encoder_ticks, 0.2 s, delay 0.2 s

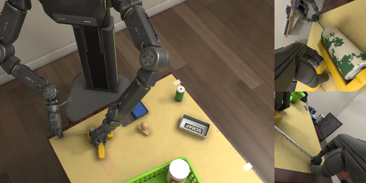R joints 42 28 -87 90 -15 -49 87, 527 -29 773, 33 11 -94, 91 24 34, 11, tips 14 24 104, 12 55 105, 6 38 53, -8 36 47, -18 35 43. L joints 81 36 -134 84 -17 -4 73, 546 166 772, 37 12 -92, -29 96 1, 16, tips 12 -24 104, 19 -51 104, 5 -53 105, -8 -36 47, -19 -35 43. Torso joints 762. Base. Camera 1068 397 2107, -52 -6 -85, -14 99 1
2530,2364,1062,3074,1880,1490,3036,11,14,24,104,12,55,105,6,38,53,-8,36,47,-18,35,43,2973,2455,527,2998,1859,2000,2875,16,12,-24,104,19,-51,104,5,-53,105,-8,-36,47,-19,-35,43,762,0,0,2048

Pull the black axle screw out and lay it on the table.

2525,2362,1068,3062,1877,1511,3048,0,16,38,100,15,42,101,6,38,53,-9,36,47,-18,35,43,2962,2453,535,2987,1856,2005,2873,1,18,-54,91,17,-38,99,4,-38,98,-8,-36,47,-18,-35,43,761,0,0,2048
